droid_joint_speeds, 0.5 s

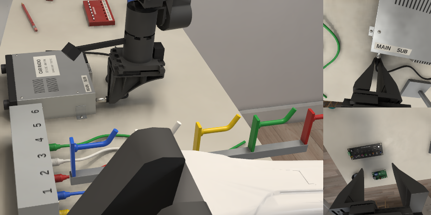R joints 0 27 72 83 89 0, 398 -297 917, -4 1 -100, 0 100 1, 75. L joints -13 20 104 59 91 -13, 339 379 824, -6 1 -100, 0 100 1, 12. Camera 161 -499 1415, 25 79 -56, 96 -27 6

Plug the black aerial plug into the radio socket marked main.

[0.00, 0.00, 0.00, 0.00, 0.00, 0.00, 0.00, 0.01, -0.07, 0.09, -0.05, 0.04, 0.02, 0.98]
